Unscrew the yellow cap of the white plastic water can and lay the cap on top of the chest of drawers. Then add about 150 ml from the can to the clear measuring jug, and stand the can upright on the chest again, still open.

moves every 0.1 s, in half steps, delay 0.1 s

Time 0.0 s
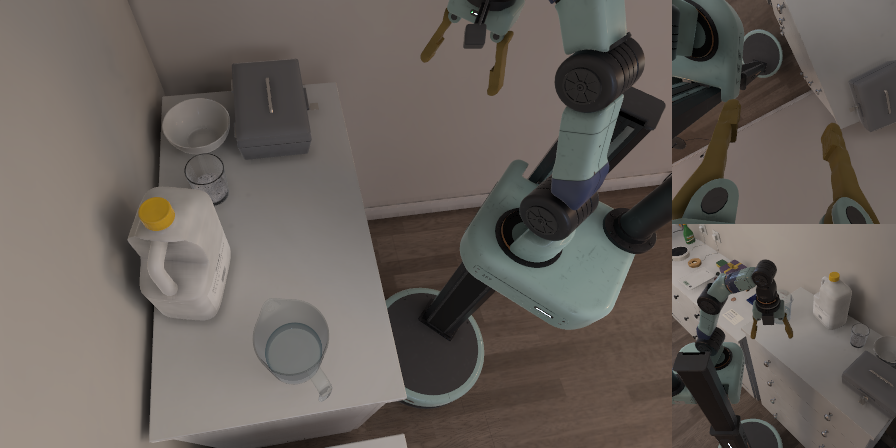C560 R554612386500600500419500558100e582582353

hold
R500494500e500494500
R500480500e500480500
R500466500e500466500
R500454500e498460501
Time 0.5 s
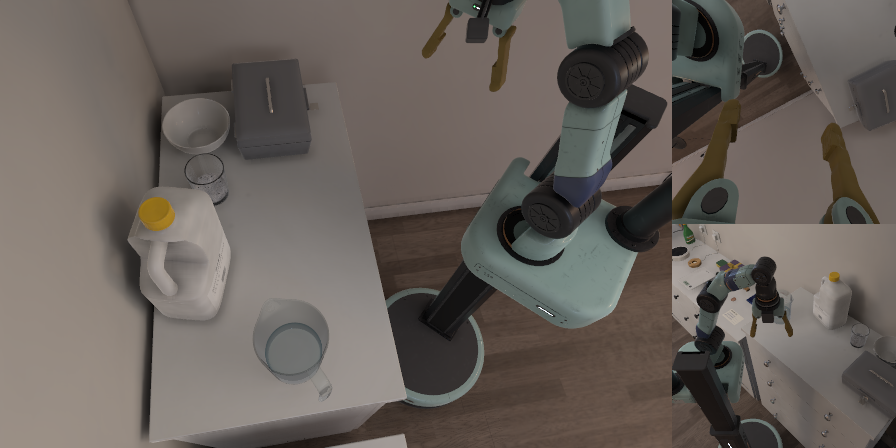C560 R554609386500600500419500558100e582580354

R500450500e499458502
R499454502e500456500
R500466500e503458497
R498484499e503474497
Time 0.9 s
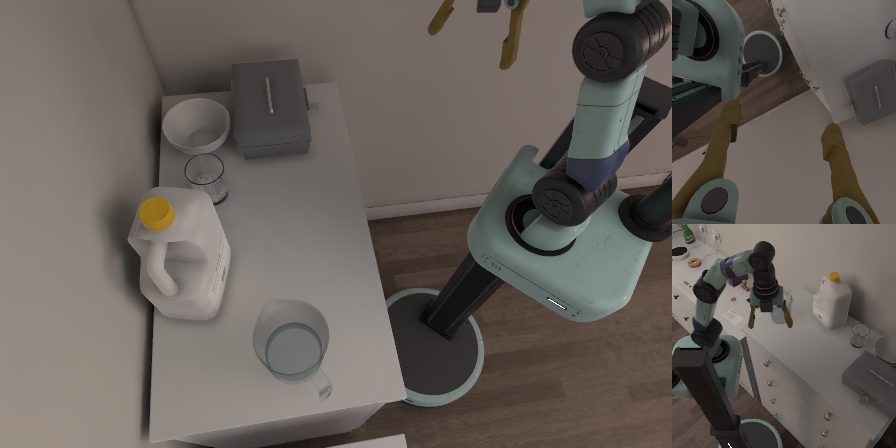C560 R554599386500600500419500558100e581570354

hold
hold
R489502495496496505480
R474508488492492512500
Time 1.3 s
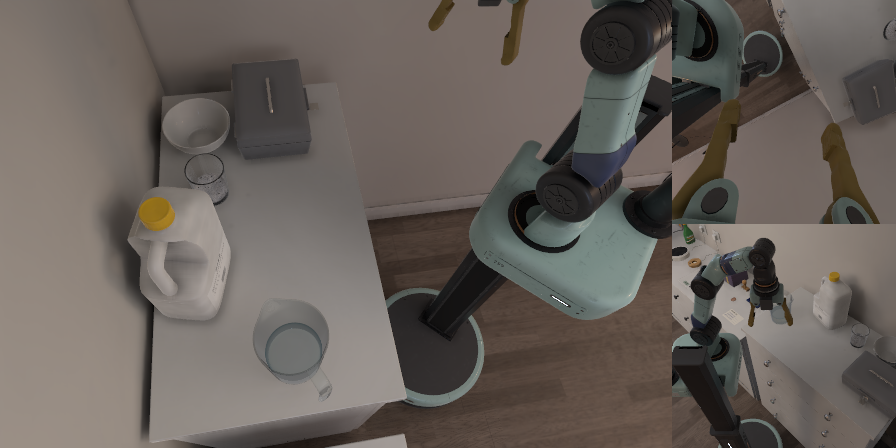C560 R554598386499600500418500558100e582567353

R453516477485486523500
R433524467478480533500
R418528459469482541500
R411528454463488545500
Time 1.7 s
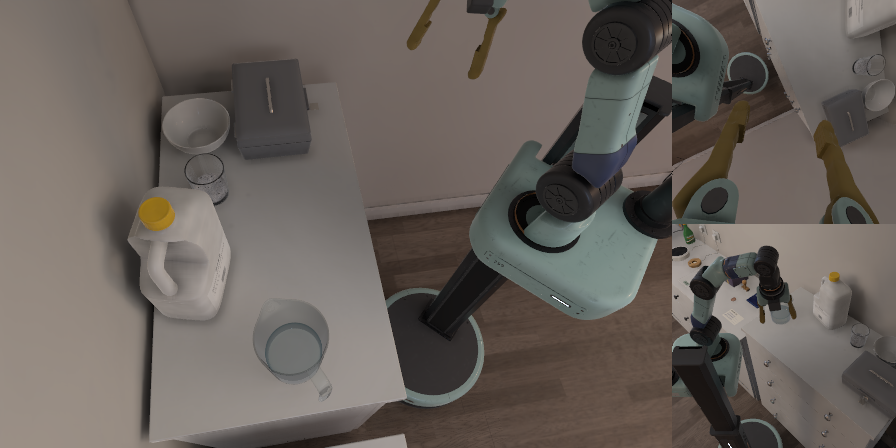C560 R542603380482597485413491548080e582567353

R409526456459494546500
R409526456455500545500
R409526456452508542500
R407526455452516536500
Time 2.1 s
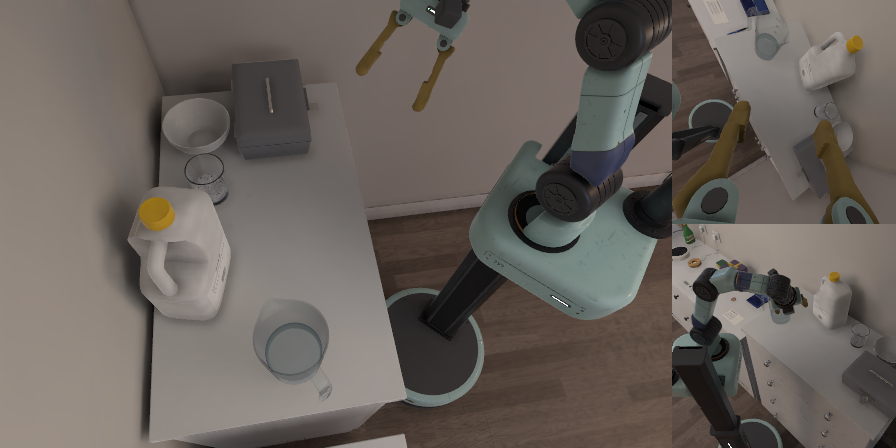C560 R523609370454577456416479551080e581568355

R407526455453520530500
R409526456456522527500
R408528458462526522500
R408530458468528515500
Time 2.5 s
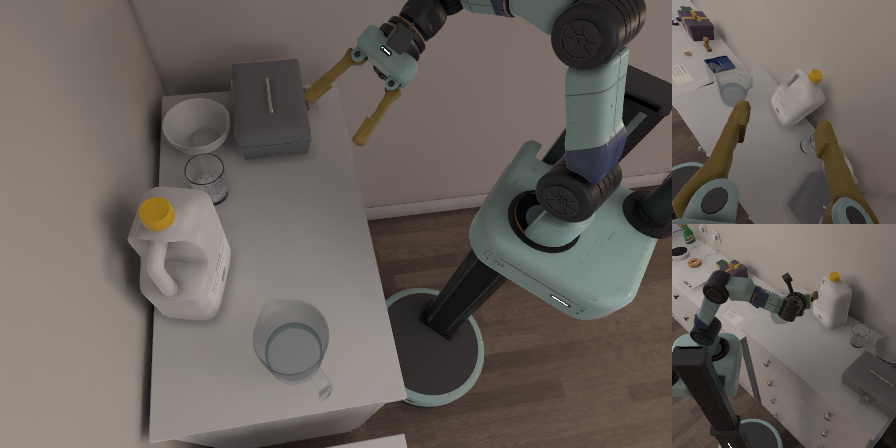C560 R503615360433548443429483568080e576570359

R410530458474528511500
R410532460479528508500
R412532461484528506500
R412534461489528503500
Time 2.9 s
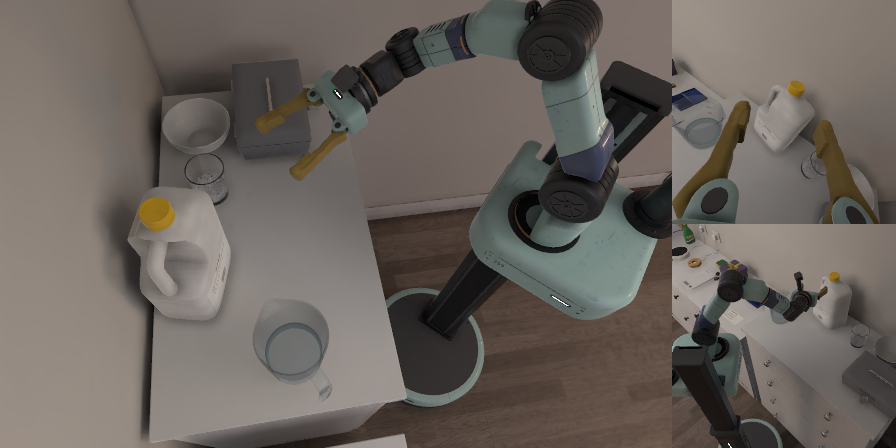C560 R483622351420533450445492583080e567574358

R412534461492528500500
R412532461494528498500
R417530463494526498500
R429528466494524500500
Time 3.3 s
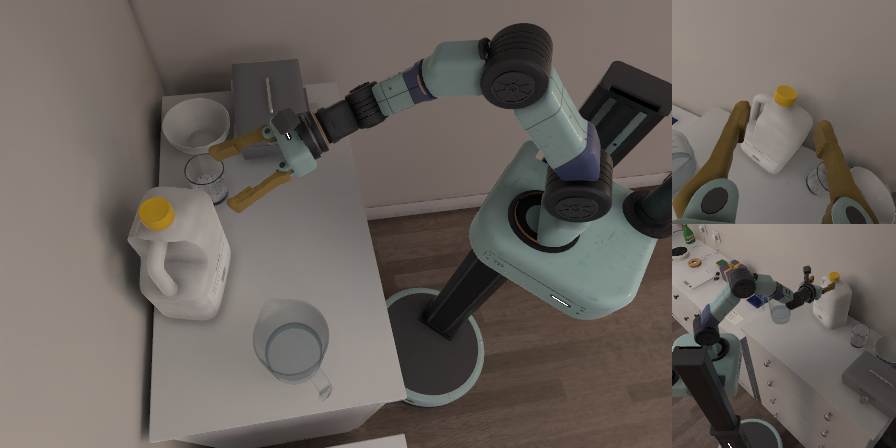C560 R463629343411531465463498593080e557580353

R449520474496516501500
R470512483
hold
R496500499
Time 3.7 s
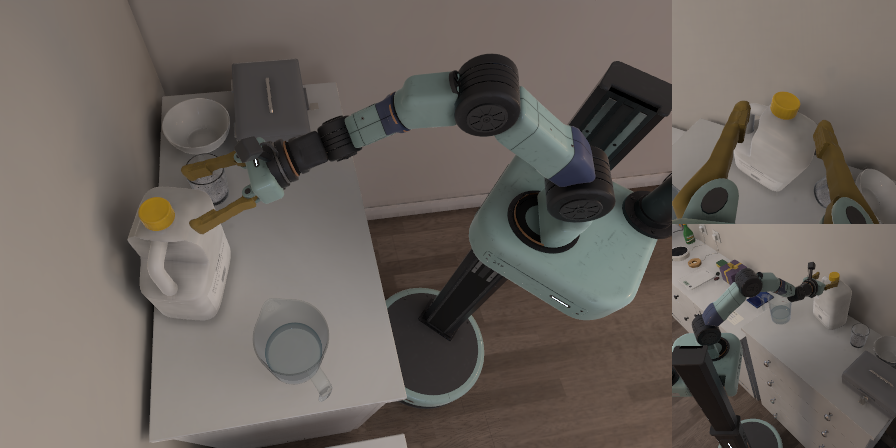C560 R454633338409530473471500596080e550586348

hold
hold
R490500497499502502500
R479504494
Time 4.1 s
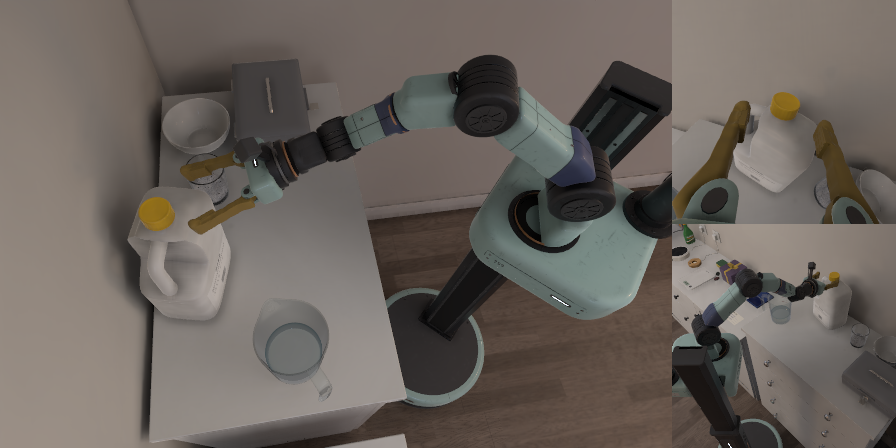C560 R453633338408529473472500596080e549587347

R465508492499502504500
R457508491498502506500
R457508491499502504500
R463508491
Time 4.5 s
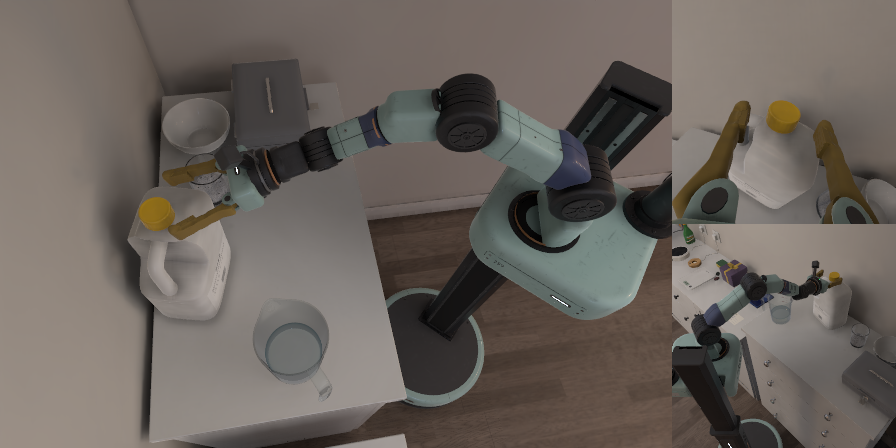C560 R445634336407527474473500596080e545593347

R467508492
R467508492
R471508491
R477506493
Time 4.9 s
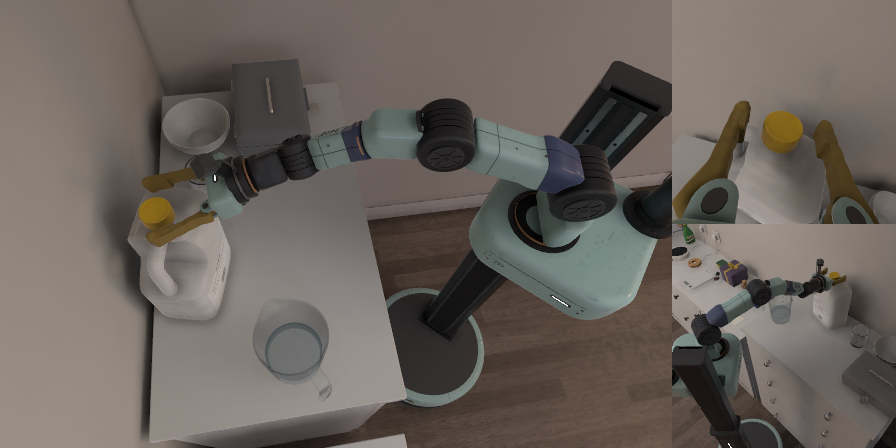C560 R438636334407526474473500596080e541602345

R486502498
hold
hold
R502498501500502500460
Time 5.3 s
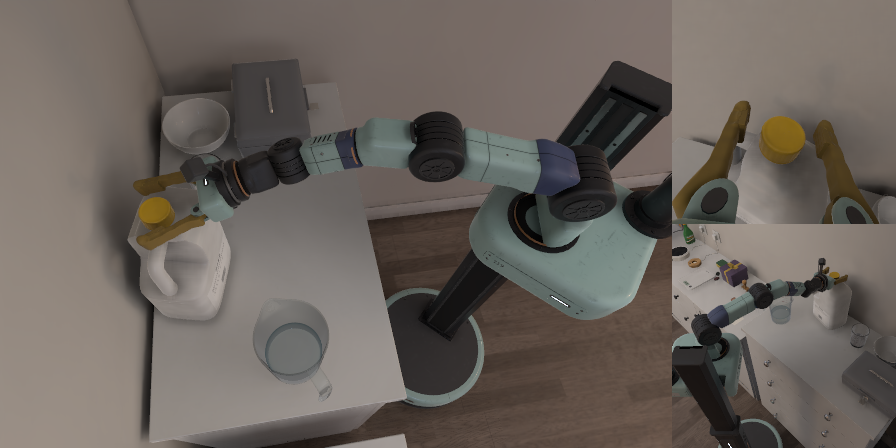C560 R436637334407526474473500596080e539607345

R500500500500502500460
R500500500500500500460
R500500500500500500460
R500500500500500500460
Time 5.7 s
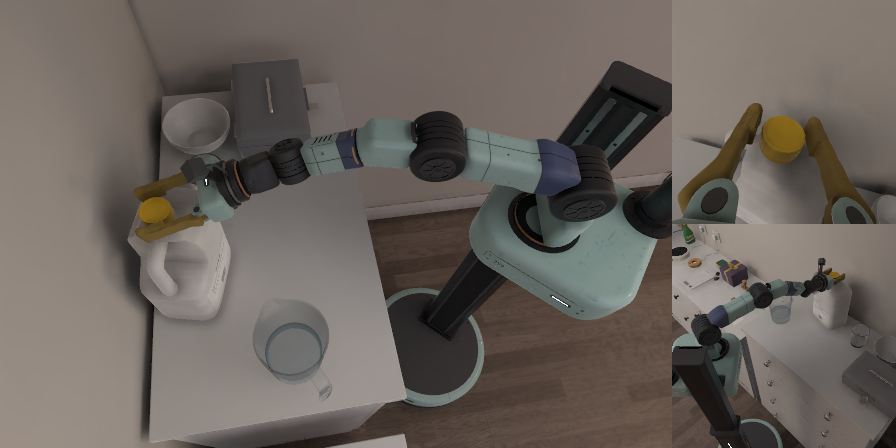C560 R436637334407526475474500597042e539607345

R500500500500500500490
R500500500500500500490
R500500500500500500490
hold
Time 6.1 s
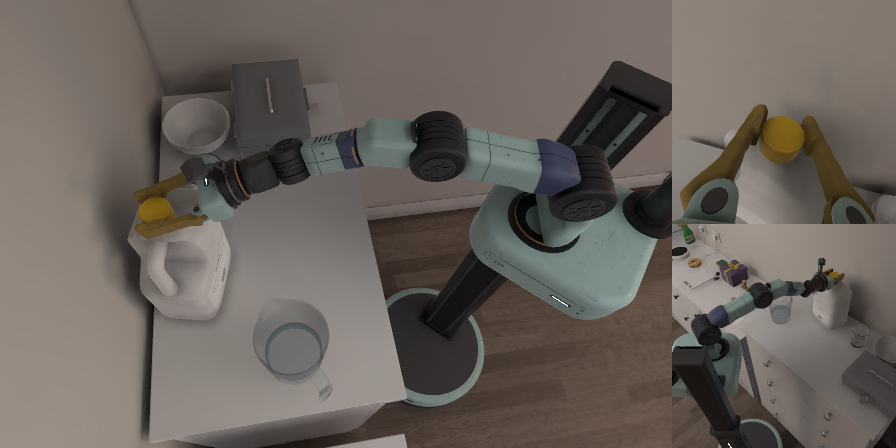C560 R436637334407526475474500597041e539607345

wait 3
R500494500
R502486501
R506478500
R513472500
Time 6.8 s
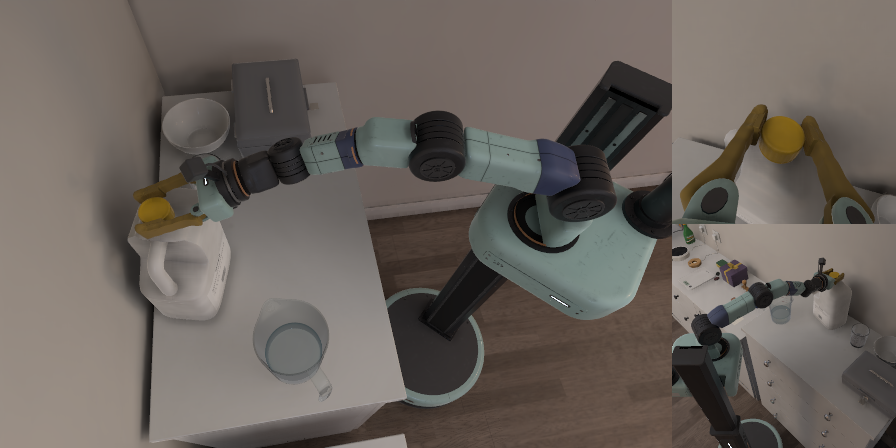C560 R435637334407527475474501597041e539606345

R519470499
R525468501
hold
hold
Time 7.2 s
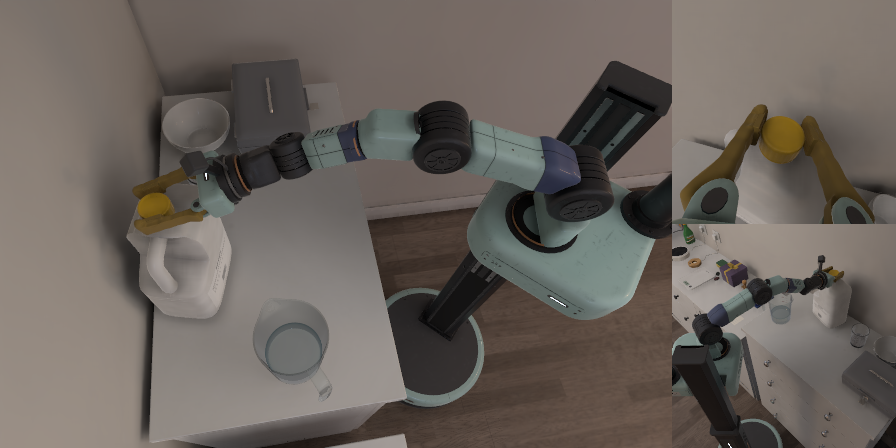C560 R437633334407526475474501597041e541601345

hold
hold
hold
hold
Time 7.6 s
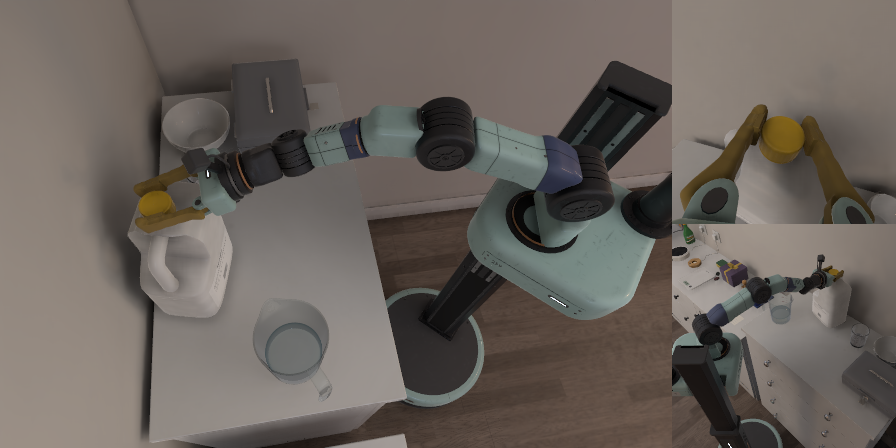C560 R437632334407526475474501597041e541600345

hold
hold
hold
R510490501
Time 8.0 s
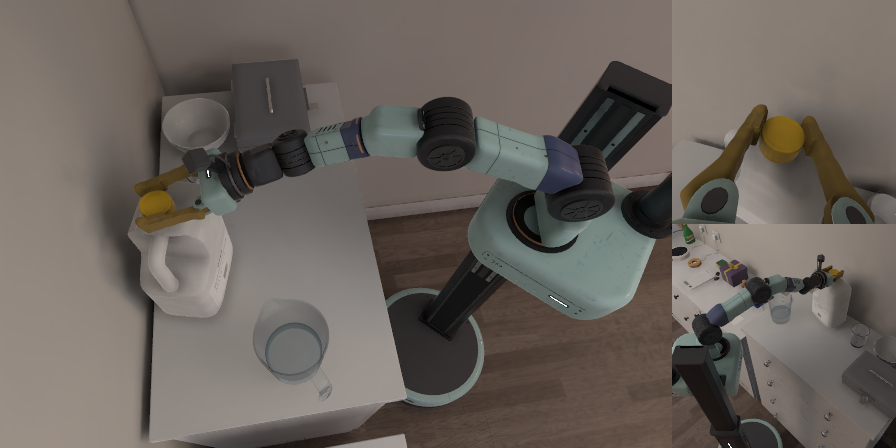C560 R437632334407526475474501597041e541600345

R515488500
R515488500
hold
hold
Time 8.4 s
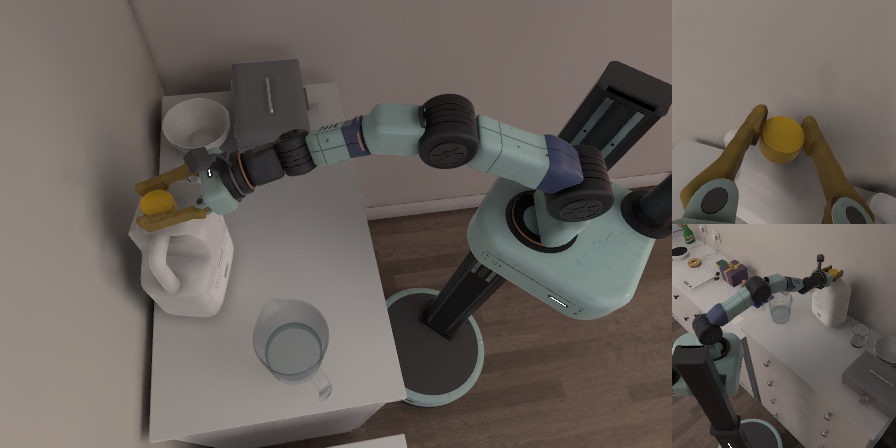C560 R438632334407526475474501597041e542599345

hold
R515492505
R529492509500498500500
R550492515
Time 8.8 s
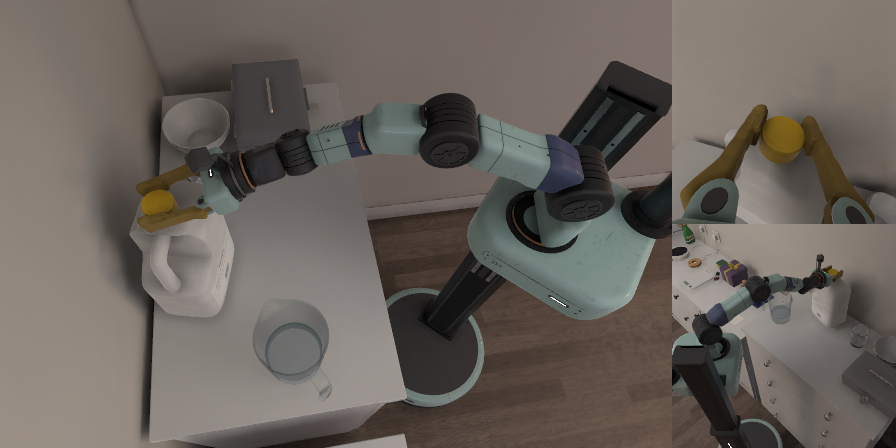C560 R439632334407526475474501597041e542598345

R568492523502496501500
R581492529
R587492530501494498500
R589494531501494498500
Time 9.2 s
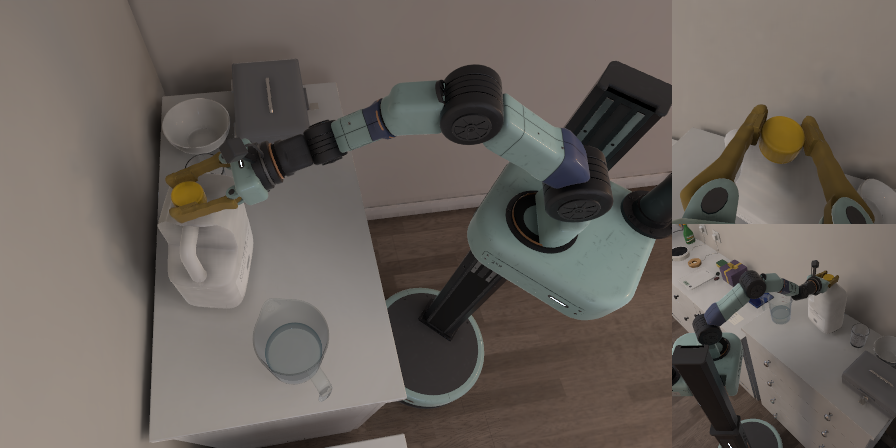C560 R450632339407526473472500596041e548588348

R589496531500494500500
R587494530500492500500
R587494530500492500500
R587496530500494500500
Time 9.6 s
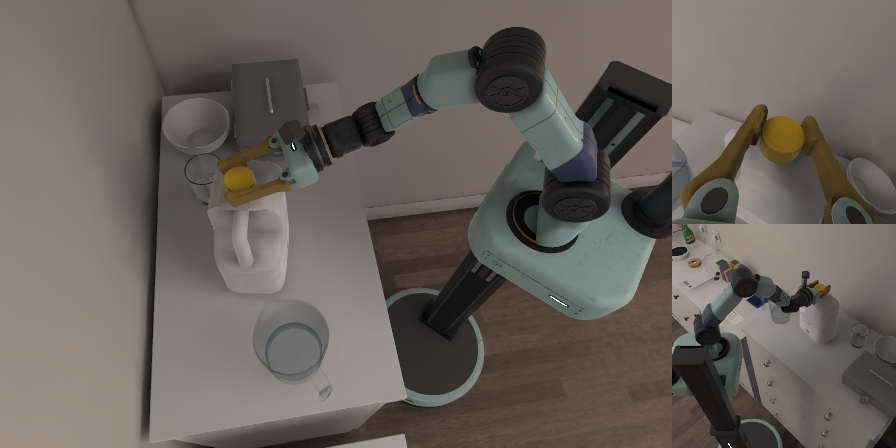C560 R468632346409526469468500595041e557580353

R587496530500494500500
R587496530500494500500
R585496530501494498500
R581498529501494498500
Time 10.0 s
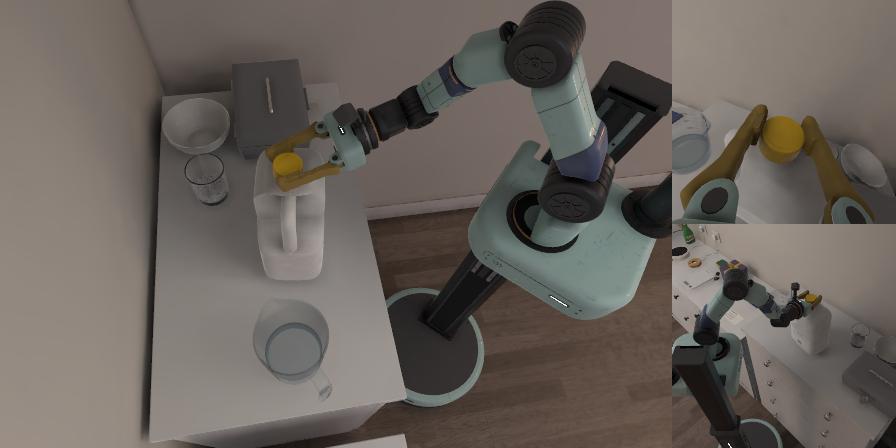C560 R486632353410526466465500593041e565575357

R575498527498494499500
R559500520
R538504512500498500500
R522510504500498500500
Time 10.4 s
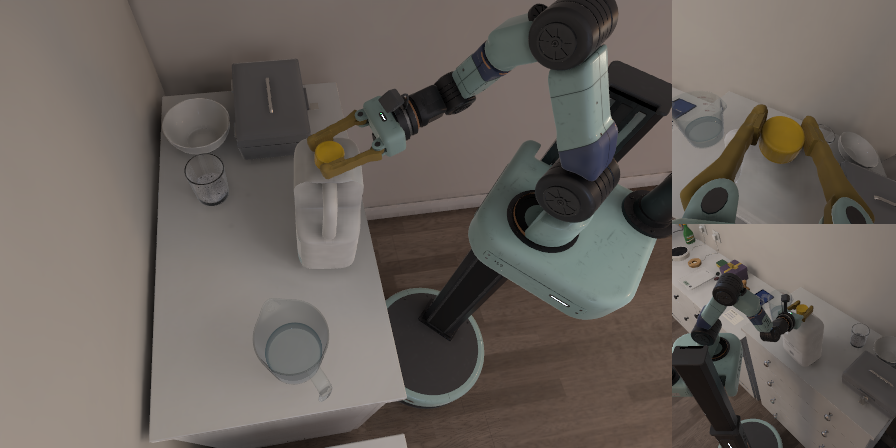C560 R501632359411526463462500592041e572573361

R511514499
R504514499
R504510499
R506504500
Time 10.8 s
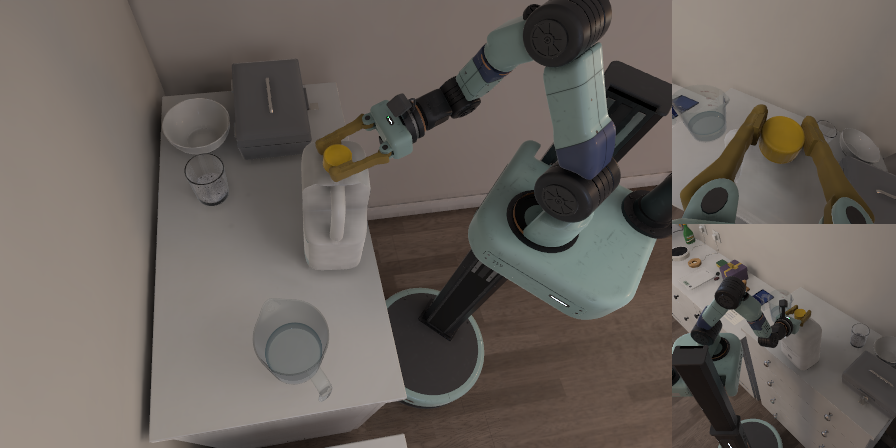C560 R503636359411526462461500592041e571575364

hold
hold
hold
hold
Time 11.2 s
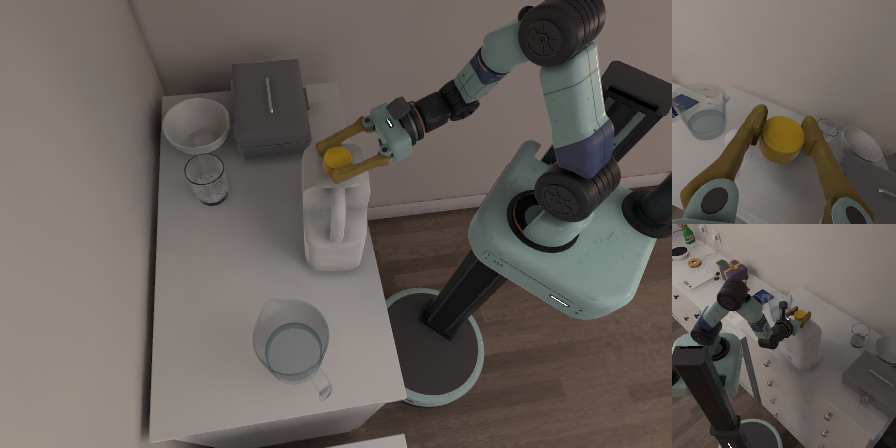C560 R503637359411526462461500592041e571575365

hold
R502496501
R500498500
hold
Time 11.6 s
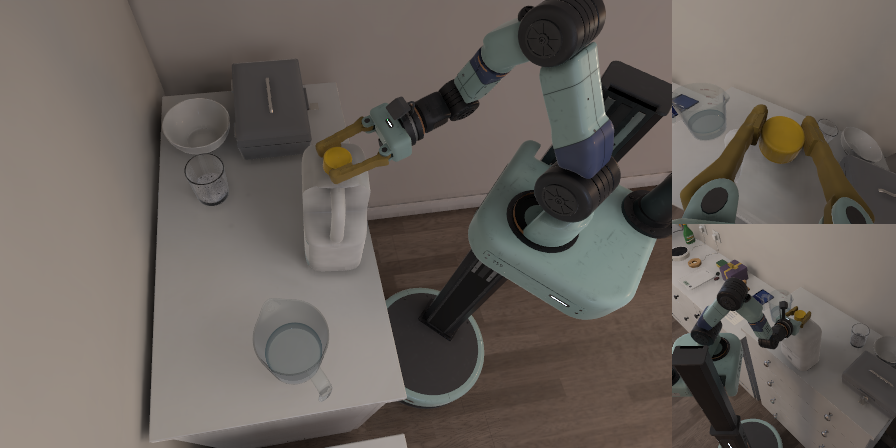C560 R503637359411526462461500592041e571575365

hold
R502496501
hold
hold
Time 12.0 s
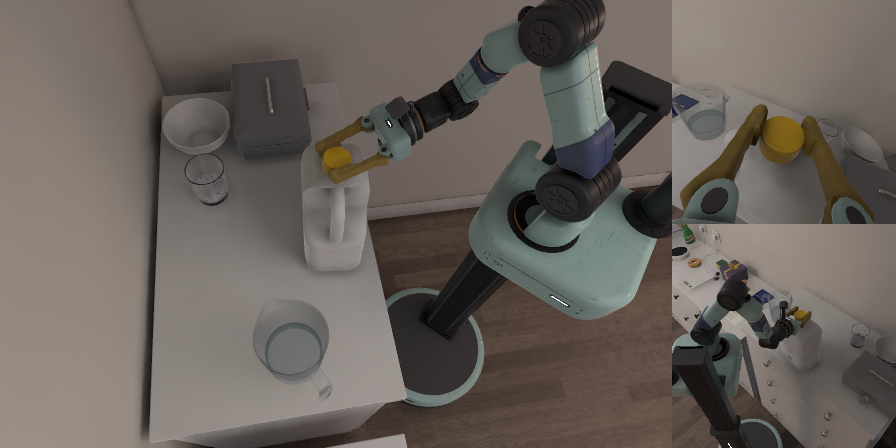C560 R503637359411526462461500592041e571575365

hold
R502500499500500500524
hold
hold
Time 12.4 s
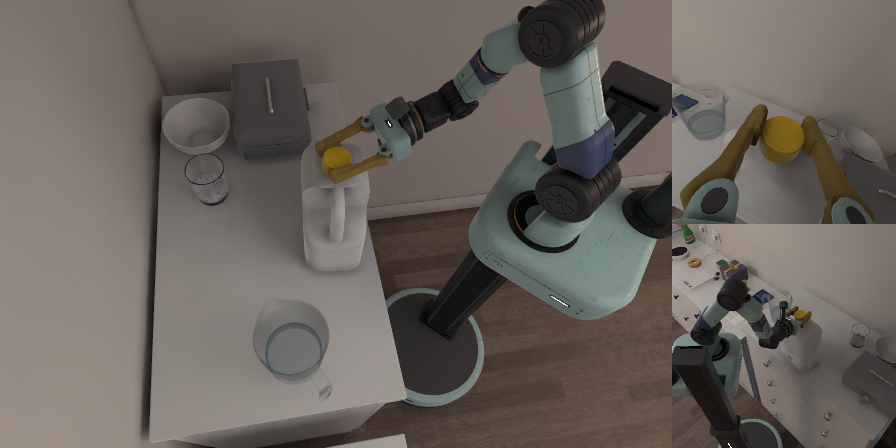C560 R503637359411526462461501592041e571575365

hold
hold
R500500500
hold
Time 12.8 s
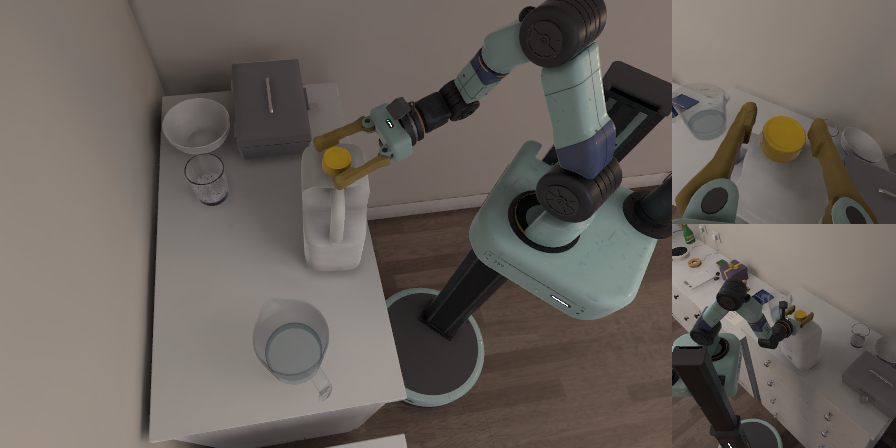C560 R503637359411526462461500592065e571575365

R500502500504494493500
R502502499509488484500
R505504497514480473500
R507504498519476466500
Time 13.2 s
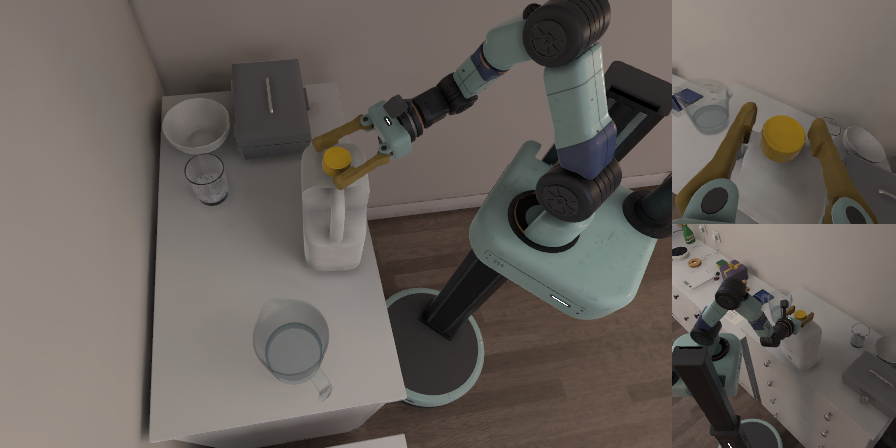C560 R503637359415532459457500590065e572574364

R508504500522474463500
R508504502526474462500
R506504502528472462500
R506504500530470463500
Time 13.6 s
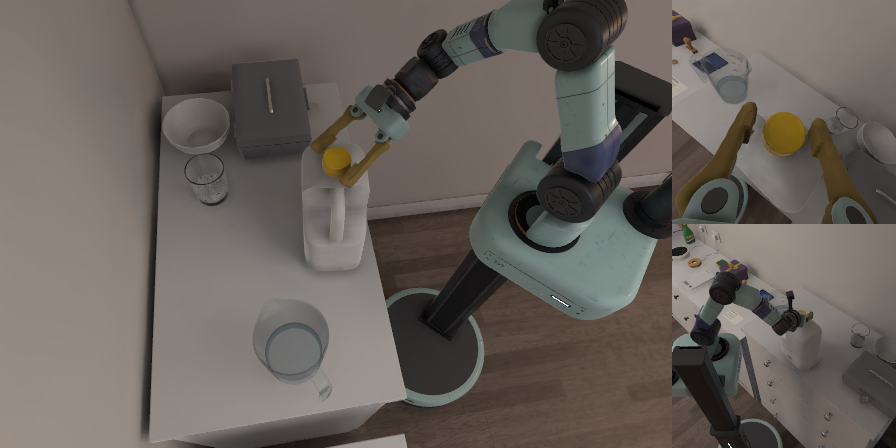C560 R505638359436560452440500580065e573572359

R508506500536470463500
R508506502540468464500
R507506504544466465500
R508506507548466466500
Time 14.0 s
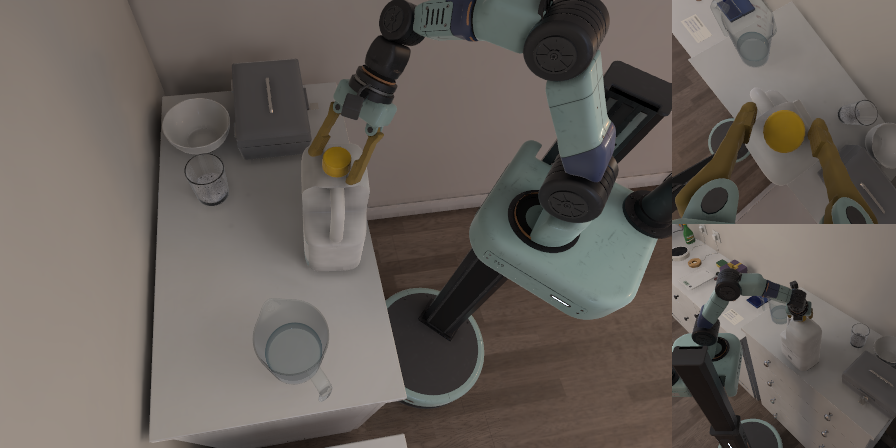C560 R507639359467585460423500564065e567573357

R506504508549466471500
R504504507547468475500
R503504505537476482500
R503502505524484490460
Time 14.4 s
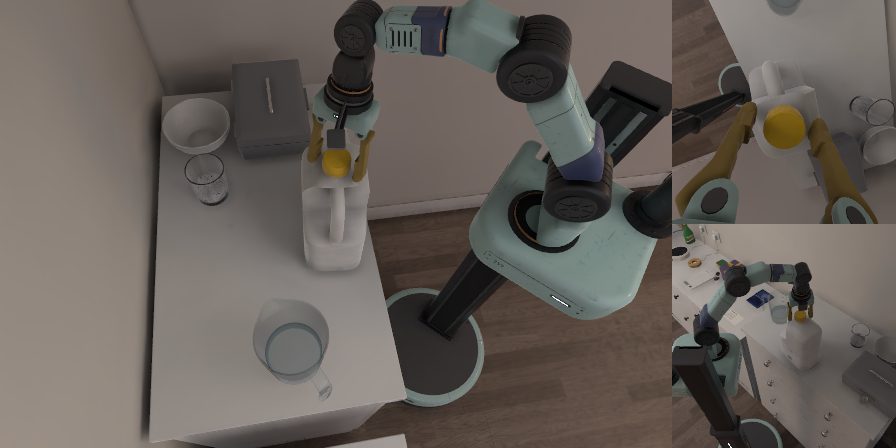C560 R508640361495599489409500542065e559577351

R503500503512492495460
R501500502502498499460
hold
R500500500
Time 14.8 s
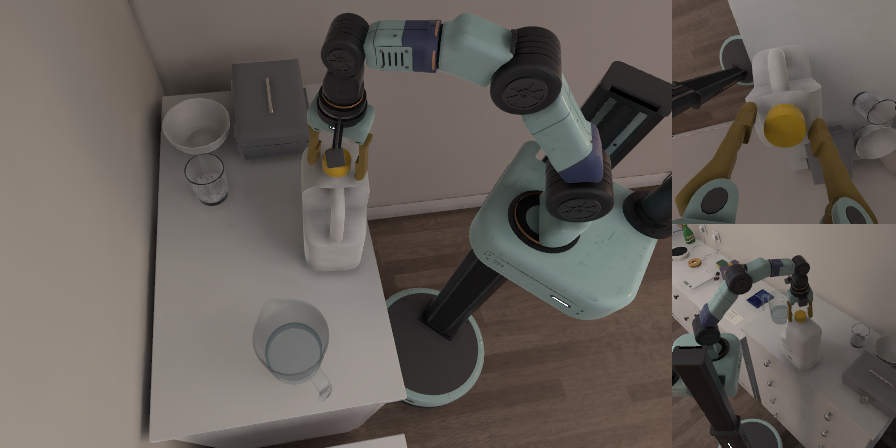C560 R508640361500600500406500535065e558578349

hold
hold
R500500500500500500460
R500500500500500500490
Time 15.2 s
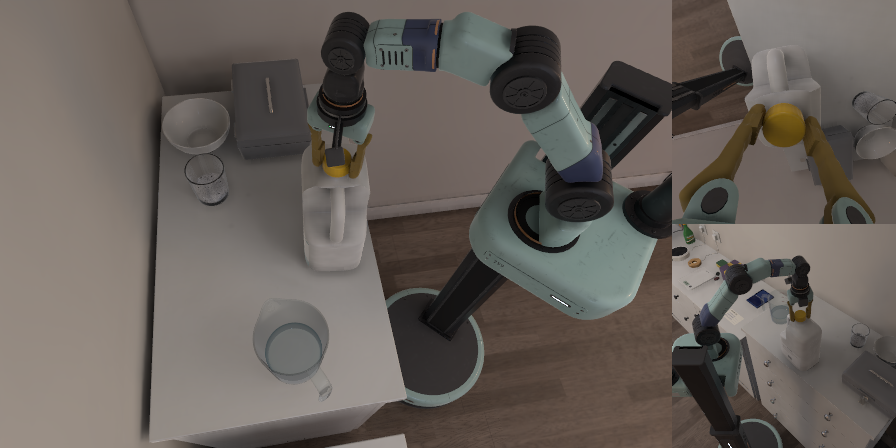C560 R508640361500600500406500535045e558578349

R500500500500500500490
R500500500500500500490
hold
hold
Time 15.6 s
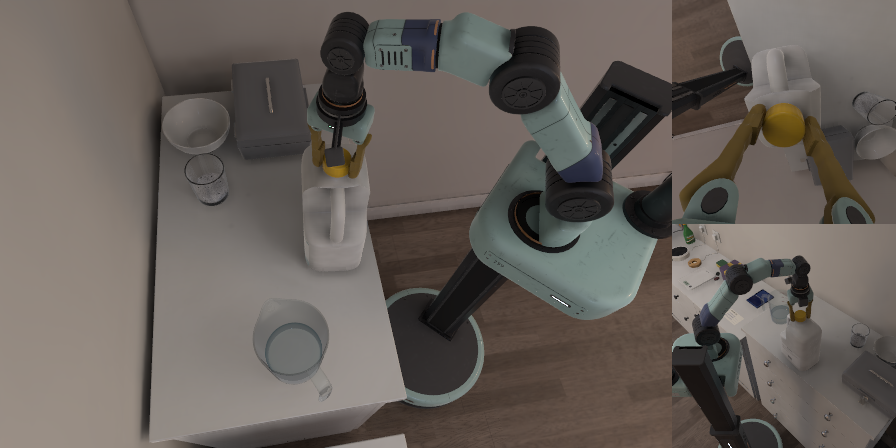C560 R508640361500600500406500535045e557578349

hold
hold
hold
hold
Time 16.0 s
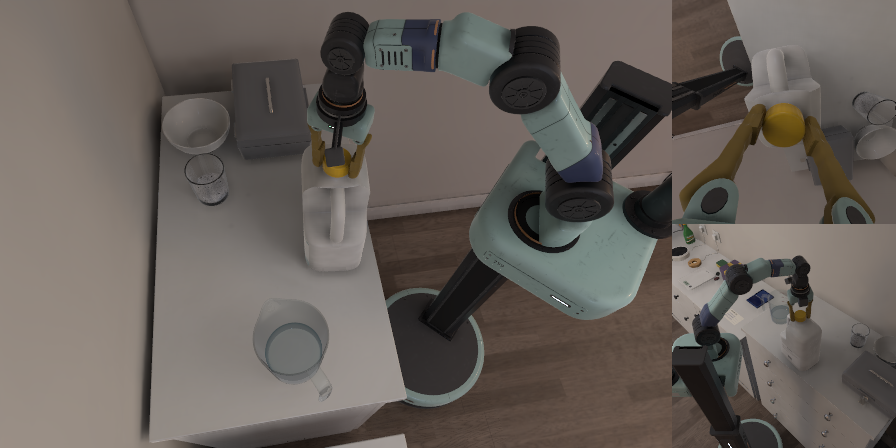C560 R508640361500600500406500535045e557578349

hold
hold
R498502499
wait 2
R498492499
R498484499
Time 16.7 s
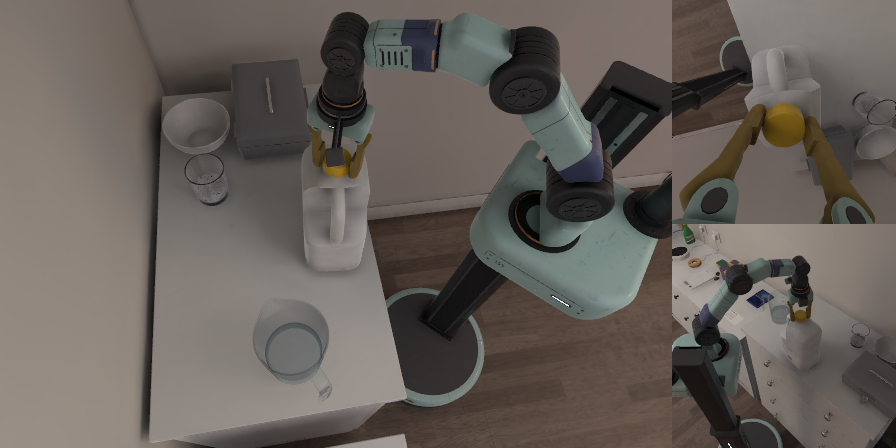C560 R508640361500600500406500535045e557578349

R500476500
R504470499
R508476500
R508476500
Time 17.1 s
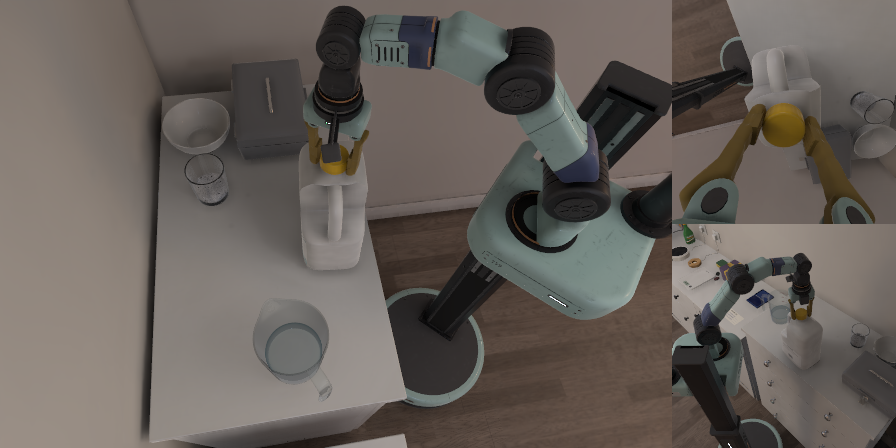C560 R507637361500600500406500535045e557578349

R504482499
hold
hold
hold
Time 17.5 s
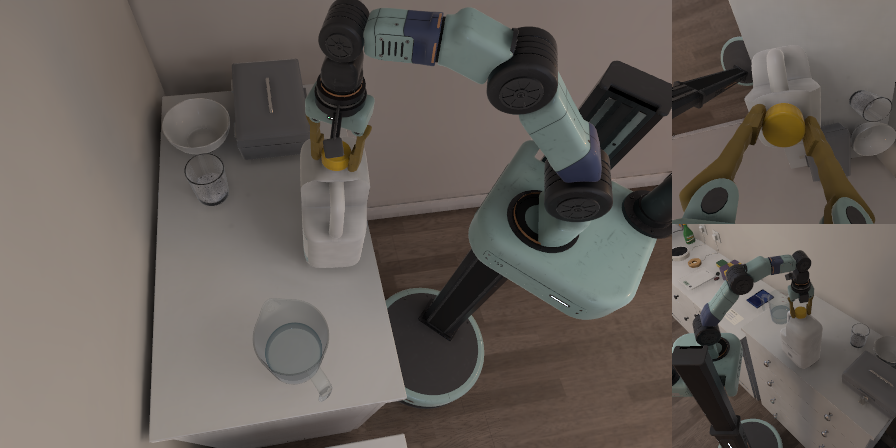C560 R507636361500600500406500535045e557578349

hold
hold
hold
hold
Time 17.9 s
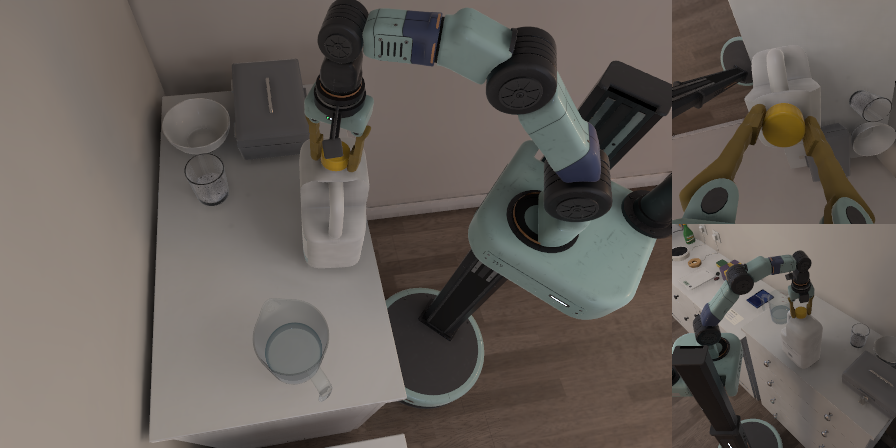C560 R507636361500600500406500535045e557578349

R506490500
R508490500
hold
hold
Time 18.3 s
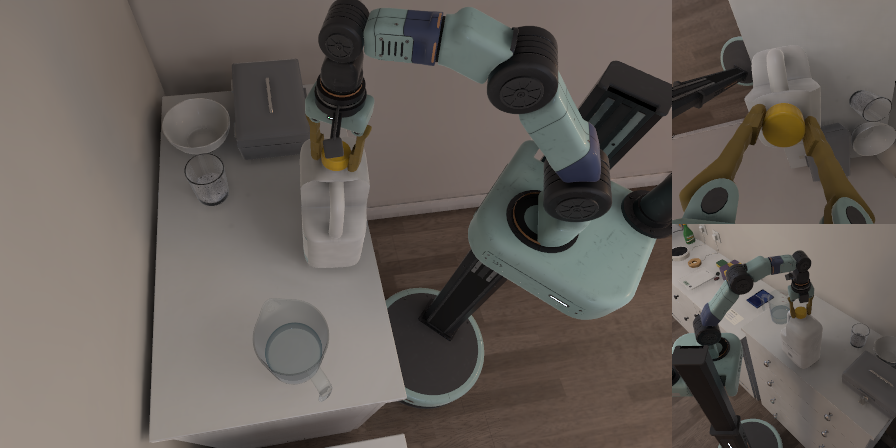C560 R507636361500600500406500535045e558578349

hold
hold
R515492507
R528492517500498500500
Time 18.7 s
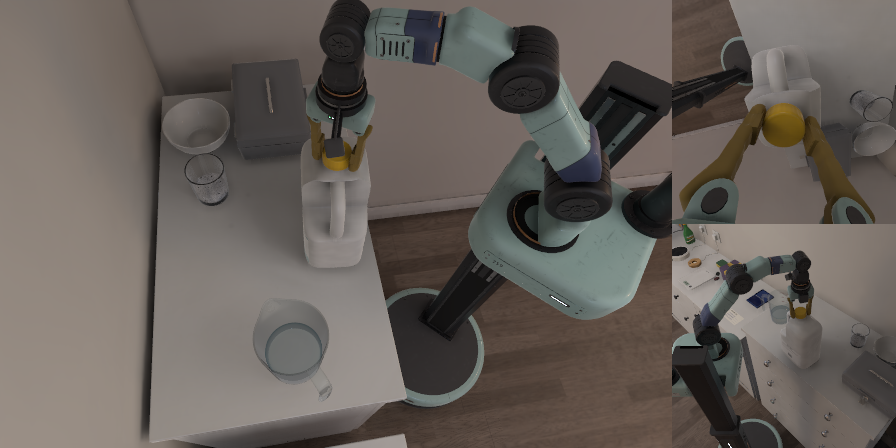C560 R508636361500600500406500535045e558578349

R548490533
R565490549502496499500
R573492557502494499500
R574492558503494497500
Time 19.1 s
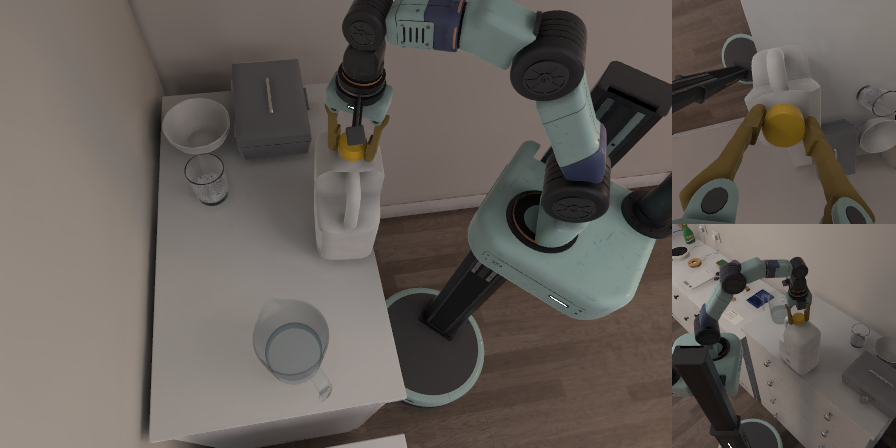C560 R516636368499600499406499534045e565573351

R573492555501494498500
R571492555501494498500
R571492555502494499500
R569498554
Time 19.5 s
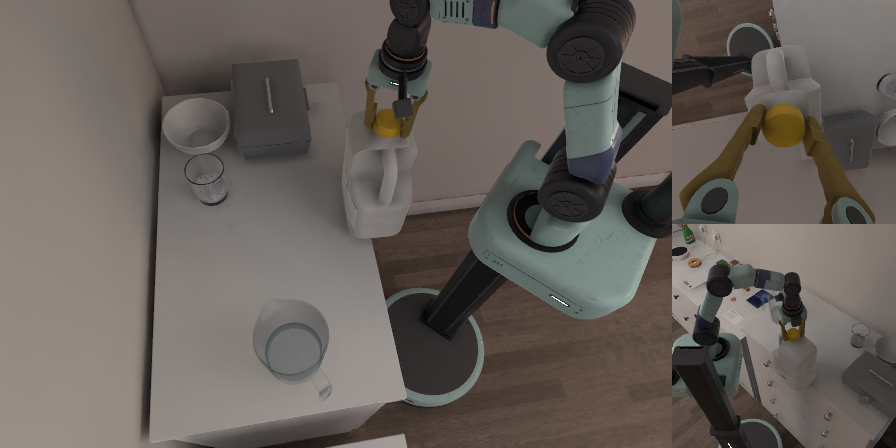C560 R531636381499600499404500529045e574569353

R551524538502496499500
R530554519501498498500
R511572505
R500578500
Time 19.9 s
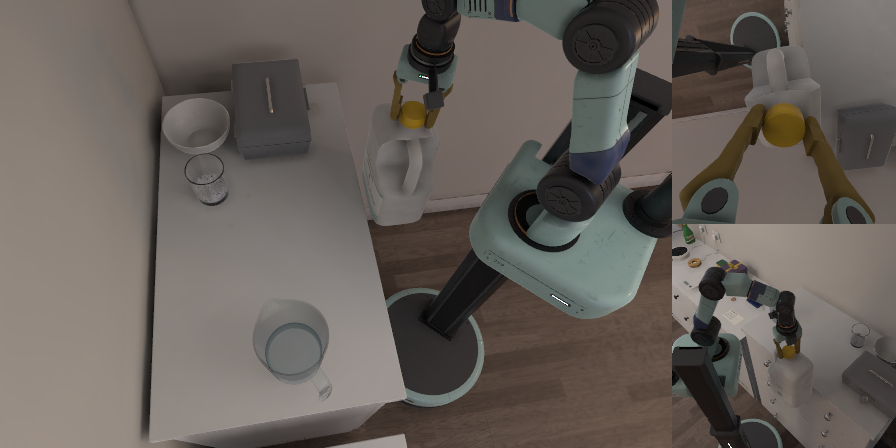C560 R542643390500600500404500527045e577569355

R499580498
R501578498
R502578499
R502578499
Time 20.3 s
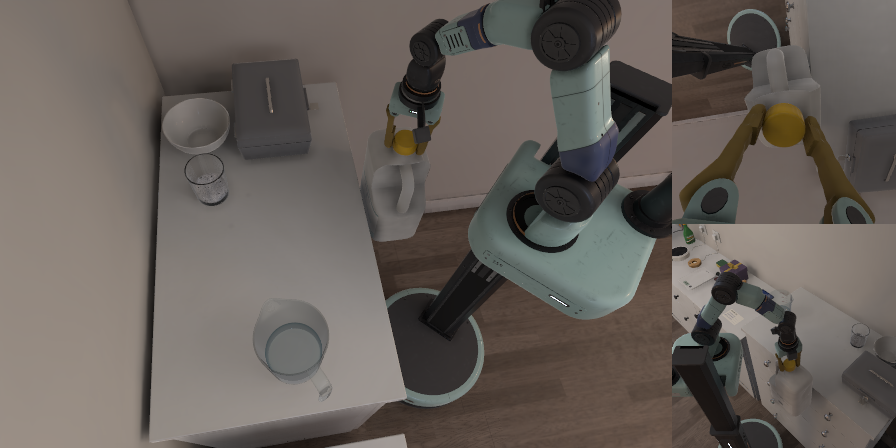C560 R542663390500600500404500527045e572573361

R503574497
R501564498
R495542496
R489520497
